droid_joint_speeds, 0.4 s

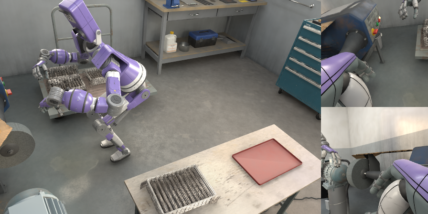R joints 28 41 18 111 114 -70 -26, 428 -217 755, -7 79 -61, 78 43 46, 36, tips 15 21 124, 21 72 126, 4 72 125, -12 73 122. L joints 82 71 -35 109 -73 74 159, 469 246 796, -21 -15 -97, -58 81 0, 87, tips 15 4 125, 21 -98 126, 4 -98 125, -12 -98 122. Torso joints 218. Base. Camera 626 1474 1738, -47 -64 -60, -84 53 10

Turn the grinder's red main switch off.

[0.00, 0.00, 0.01, 0.00, 0.00, 0.00, 0.00, 0.62, 0.000, 0.000, 0.000, 0.000, 0.000, 0.000, 0.000, 0.000, 0.000, 0.000, 0.000, 0.000, 0.00, 0.00, 0.00, 0.01, 0.00, 0.00, 0.01, 0.09, 0.000, 0.000, 0.000, 0.000, 0.000, 0.000, 0.000, 0.000, 0.000, 0.000, 0.000, 0.000, 0.000, -0.003, -0.022, -0.054]
